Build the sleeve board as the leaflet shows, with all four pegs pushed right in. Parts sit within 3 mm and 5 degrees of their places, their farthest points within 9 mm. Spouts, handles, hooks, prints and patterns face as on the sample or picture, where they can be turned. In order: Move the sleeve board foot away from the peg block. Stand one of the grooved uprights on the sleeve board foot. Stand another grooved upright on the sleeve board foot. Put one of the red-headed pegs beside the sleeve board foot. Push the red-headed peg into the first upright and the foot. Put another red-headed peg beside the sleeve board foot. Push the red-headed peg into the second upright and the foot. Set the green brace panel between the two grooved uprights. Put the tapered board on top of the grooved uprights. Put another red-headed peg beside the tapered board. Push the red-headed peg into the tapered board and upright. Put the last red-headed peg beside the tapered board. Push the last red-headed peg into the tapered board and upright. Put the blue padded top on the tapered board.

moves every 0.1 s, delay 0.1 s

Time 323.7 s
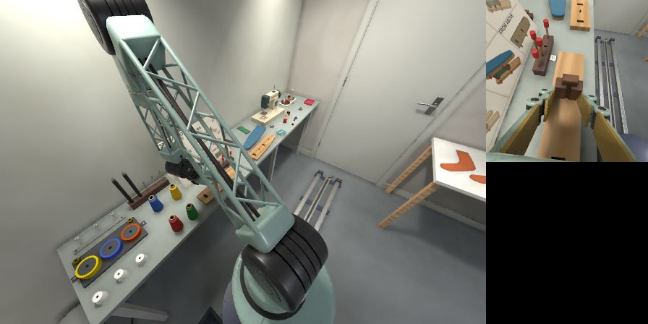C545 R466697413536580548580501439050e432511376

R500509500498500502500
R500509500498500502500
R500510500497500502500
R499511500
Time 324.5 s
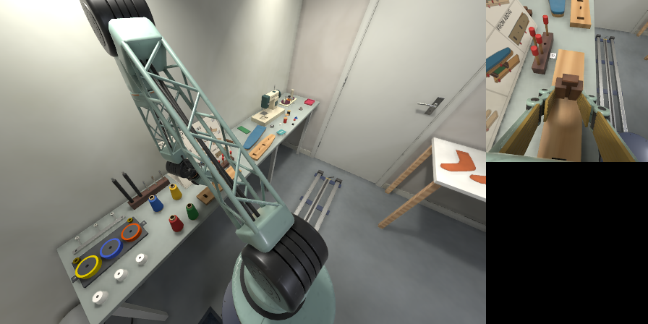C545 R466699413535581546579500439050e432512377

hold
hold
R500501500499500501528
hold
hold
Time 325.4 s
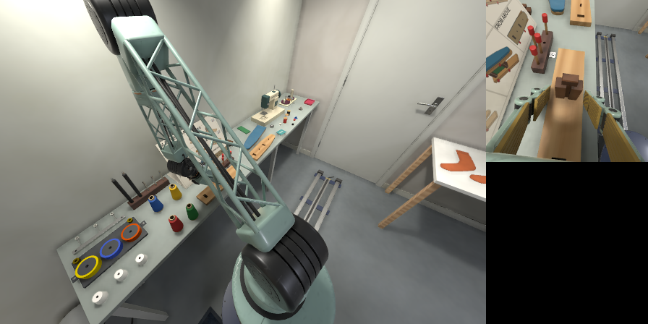C545 R466699413534582545579500439078e434512378

R497492497
R493484492501501501500
R487475483502504502500
R483466478503506503500
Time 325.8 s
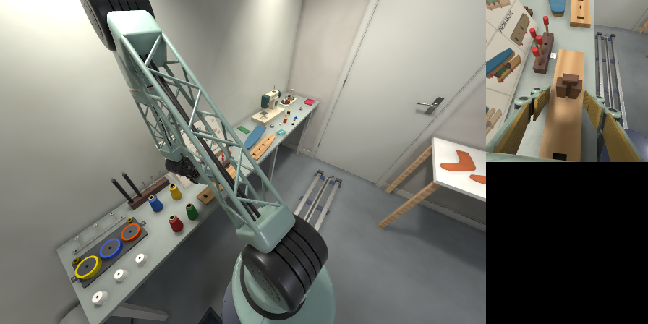C545 R465697412534582545579501439078e434508375

R487456482504510505500
R494452491505514507500
R498460497504512506500
R500473499502509504500
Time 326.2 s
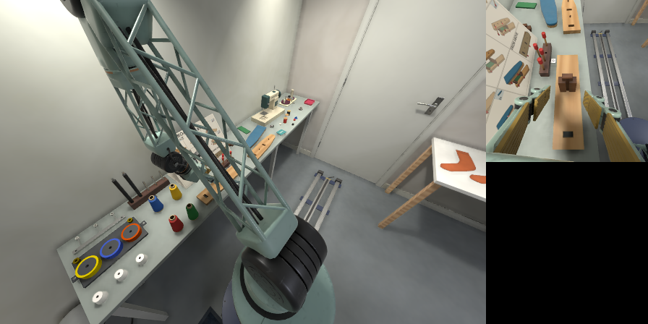C545 R459678404534582546569512429078e438491358

R500488501501505502500
hold
R500500501
hold
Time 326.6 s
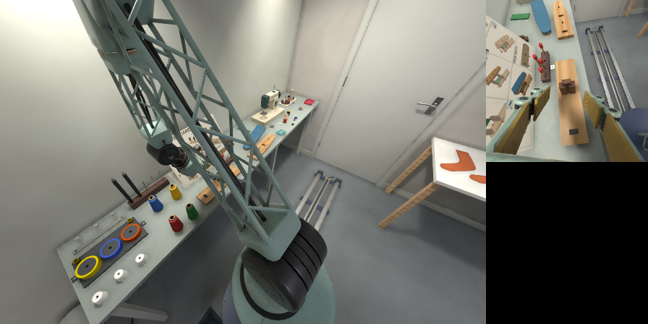C545 R459670404534583545562516424078e443484354

hold
hold
B500498501
B500494503
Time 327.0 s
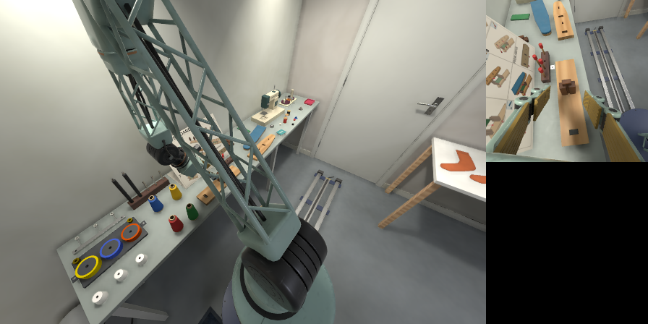C545 R459670404534582545562516424078e443484354

B500489506
B500483510
B500477513
B500472516
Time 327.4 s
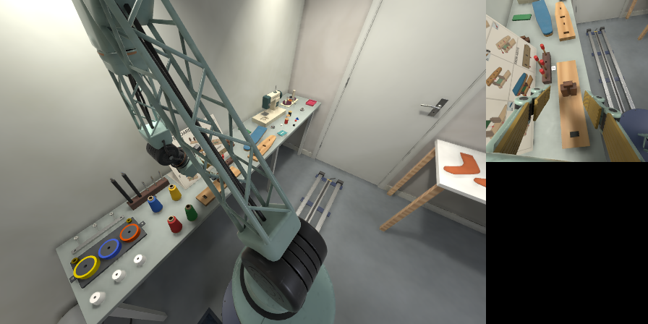C545 R459670404534582545562516424078e443484354

B499467518
B498462521
B498457524
B497452527
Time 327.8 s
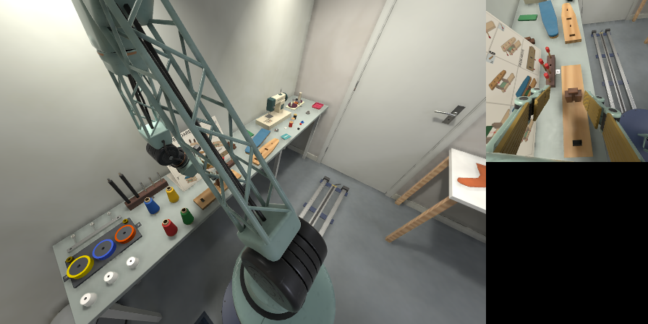C545 R459670404534582545562516424078e444484355

B495447529
B493444531
B492440533
B490437534
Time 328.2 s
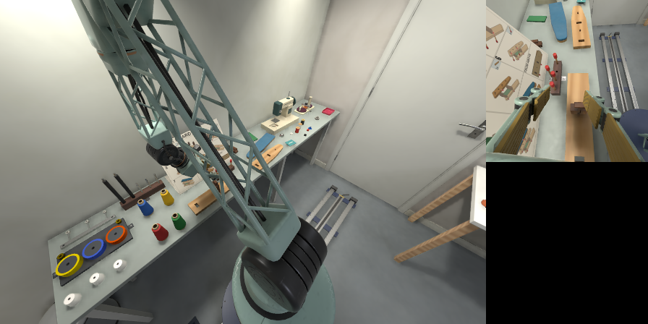C545 R459670404534582545562516424078e443484354

B487434536
B486432537
B484431538
B481431539
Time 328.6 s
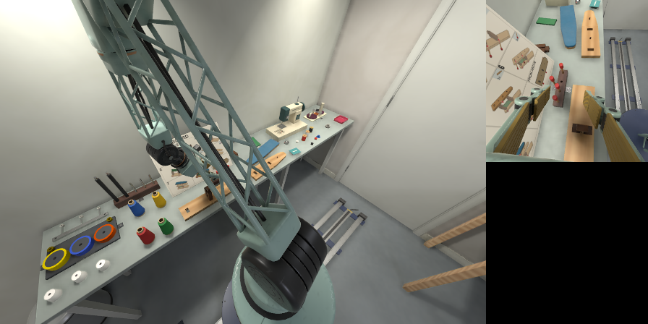C545 R459670404534582546562516424078e443484354

B478430540
B476430539
B475431539
B473432539
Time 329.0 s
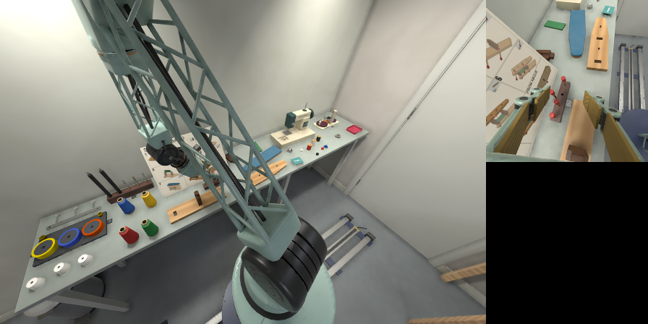C545 R459670404534582545562516424078e445484355

B471435538
B470438537
B470441536
B469445534
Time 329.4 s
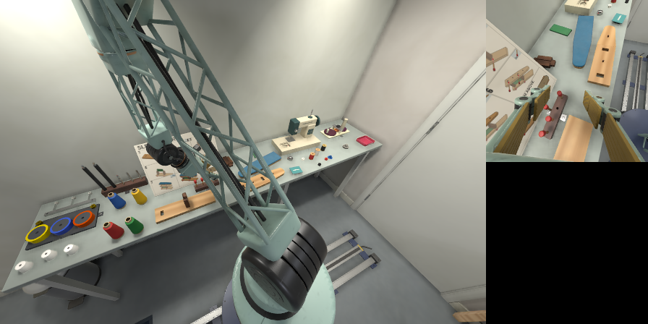C545 R459670404534582545562516424078e445484354

B469448533
B470451531
B471456529
B472460527
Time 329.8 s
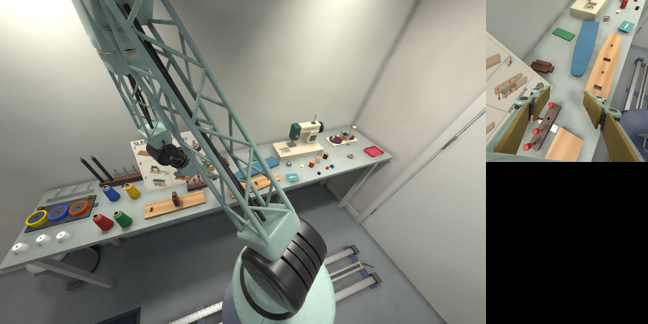C545 R459670404534582546563516424078e445484354

B474465525
B477469522
B480473519
B482478516
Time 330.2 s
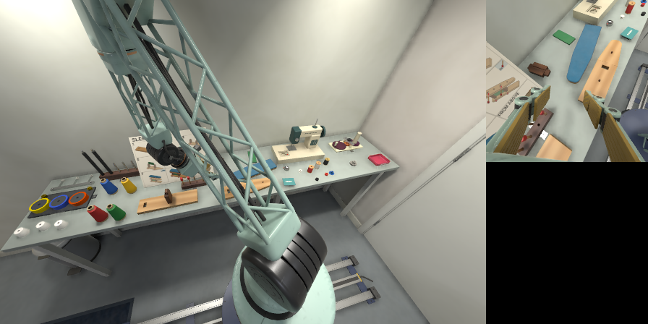C545 R459670404534582545562516424078e444484354

B485483513
B489487510
B492491506
B496495503
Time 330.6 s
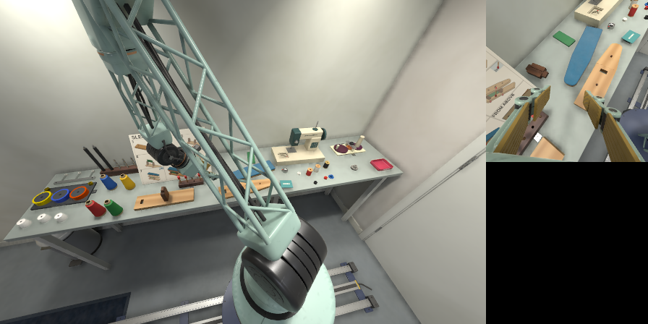C545 R459670404534582545563516424078e443484354

hold
hold
hold
hold
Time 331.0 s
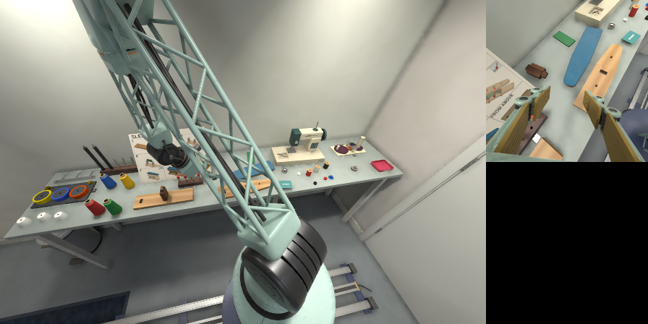C545 R459670404534582545562516424078e443484354

hold
hold
hold
R501502505502503502460
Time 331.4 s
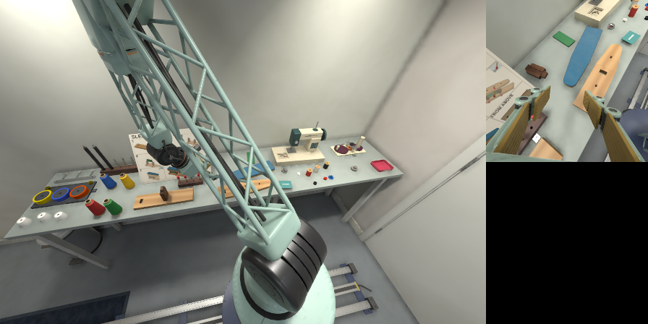C545 R459670404534582545562516424078e443484354

R502504510505506505460
R503507519508510509460
R504509525511514513460
R504511529512516516460
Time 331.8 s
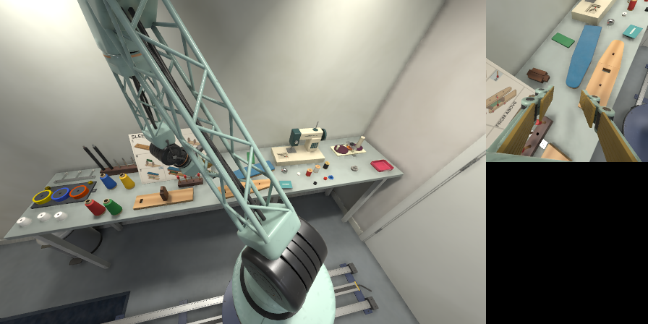C545 R460672408532582548554526420055e444486358

R504512529512516517472
R503511528512516518500
R503511527512516519500
R503511527511516520500
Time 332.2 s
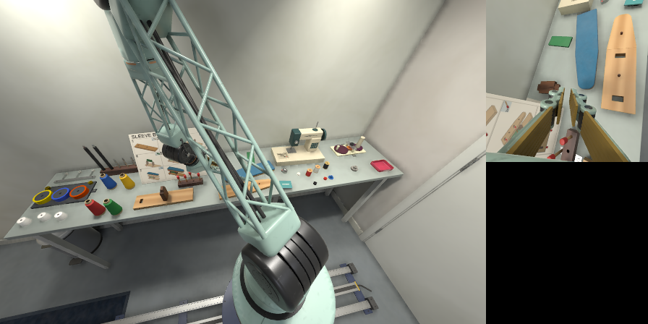C545 R462676419526580553528547416013e446492368

R503511527510516522500
R503511528509516523500
R503511527507516524500
R502511527507516525500
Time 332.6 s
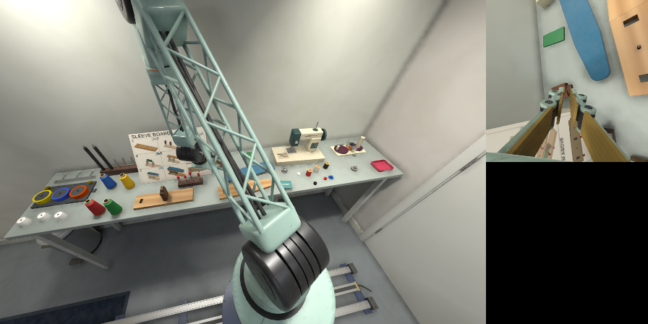C545 R463682432515578560484562423013e452498379

R502511527506516526500
R501511527504516527500
R501511526503516528500
R499511526502516529500
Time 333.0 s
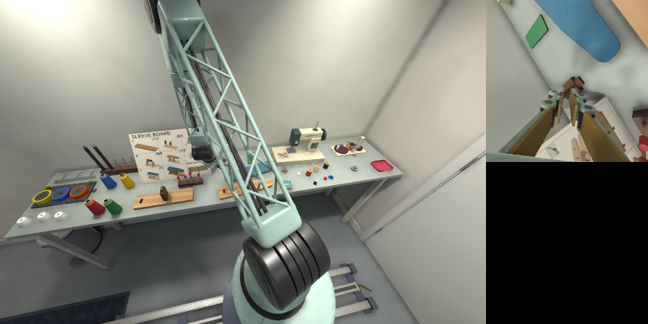C545 R464687444502577564444554437013e461504392

R498511525501516530500
R496511525499515532500
R495510523498513530500
R496507517498509522500
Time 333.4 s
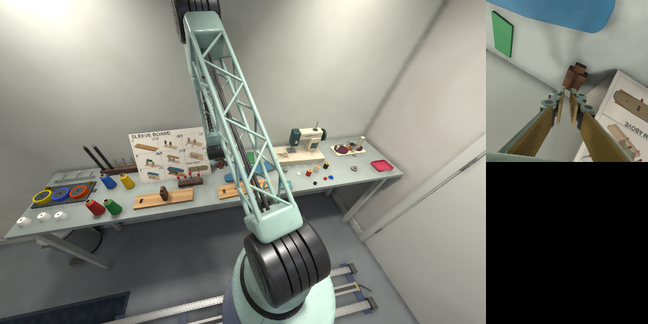C545 R463691454489574566415528455013e473511403

R497504510499505514500
R499502504500502507500
R500501501500500503500
hold
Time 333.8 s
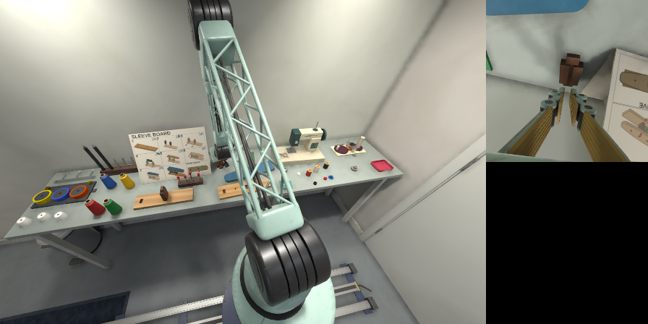C545 R461694460477571566406501466013e479516409

hold
R499510500
R499520500
R499521500
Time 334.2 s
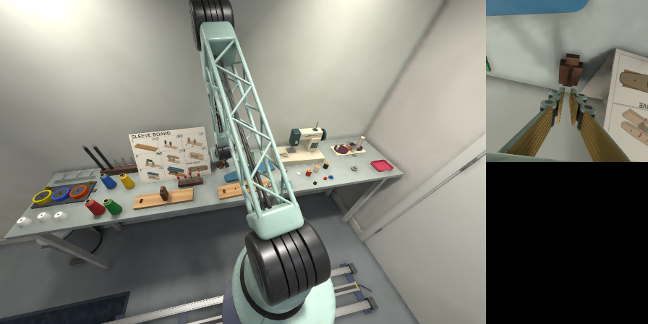C545 R461696461476571566406500466013e480518411

R500515499
R500508499
R501505500
R503505498
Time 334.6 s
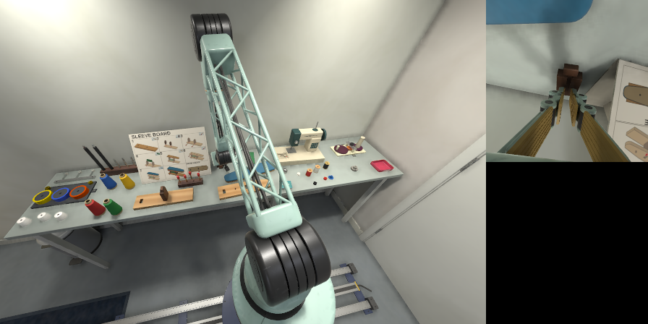C545 R461702460476571567406500466013e478525414

R506505497
R511505495
R513505494
R510505496
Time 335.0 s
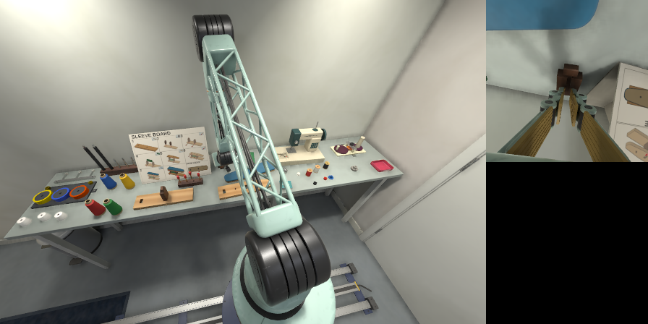C545 R464702459476570567406500466013e480525415

R504504499
R500499500
R500492500
R500480500
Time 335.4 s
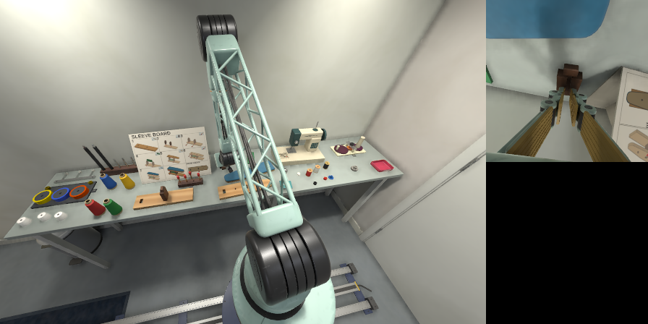C545 R466702458475570567406500466013e482525416

R500473500
R500481500
hold
hold
